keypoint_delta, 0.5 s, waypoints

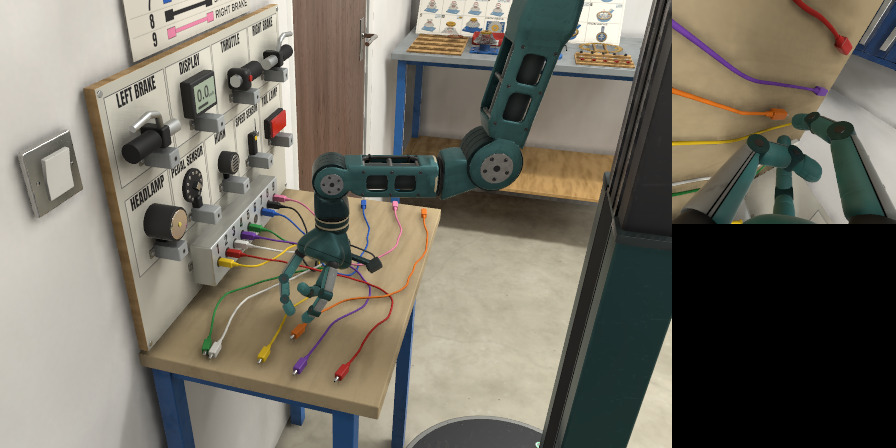R -60 650 832, -35 76 -54, -42 -65 -64, 29, tips 0 30 106, 17 10 153, -17 10 153. Base. Camera 1511, 0 50 87, 100 0 0

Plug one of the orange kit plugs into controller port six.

R494530502508504501509498492t500500500i500500500m500500500 B500500500
